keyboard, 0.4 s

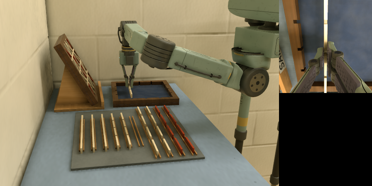R -46 400 1313, 0 100 1, 99 0 12, 5. Base. Camera 1281, 0 32 95, 100 0 0

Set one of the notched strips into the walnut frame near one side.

> d2 f6 i1 x5
